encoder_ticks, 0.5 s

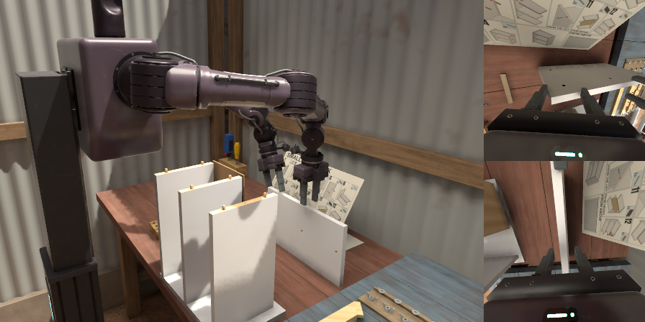R joints 86 25 -106 64 -72 4 41, 582 -184 236, 0 0 -100, 100 -1 0, 40. L joints 86 8 -122 55 -41 29 -35, 593 -6 208, -3 -39 -92, -7 -92 39, 66. Torso joints 872. Base. Camera -203 -932 711, 54 78 -31, 82 -57 1
3025,2334,844,2782,1225,2089,2512,40,3027,2135,663,2670,1580,2378,1651,66,872,0,0,2048

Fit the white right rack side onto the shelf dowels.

2963,2233,823,2677,1275,2087,2522,40,3024,2131,660,2667,1579,2377,1651,65,871,0,0,2048
